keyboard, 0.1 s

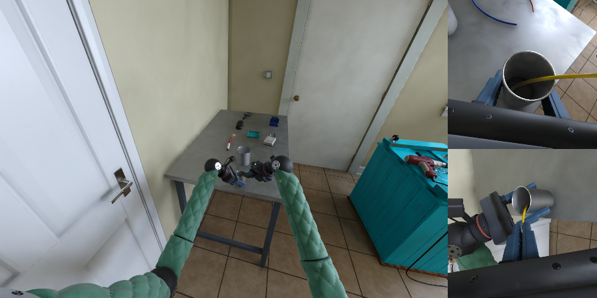R 121 598 675, -59 67 45, 74 67 -2, 3. L 97 683 734, 73 64 23, 31 0 -95, 54. Camera 715, 0 54 84, 100 0 0

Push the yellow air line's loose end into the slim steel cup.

R> z23 L> x6
